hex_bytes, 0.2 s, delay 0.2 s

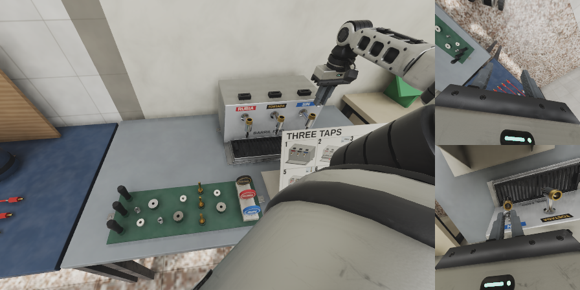R 369 343 535, 0 100 0, -99 0 -12, 14. L -432 182 -89, 0 100 1, -75 0 -66, 61. Base. Head -42 47. Camera 1341, 0 73 68, 100 0 0

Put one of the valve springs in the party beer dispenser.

7F97FC8D8800800800FF2800800800800800800723800800800800800
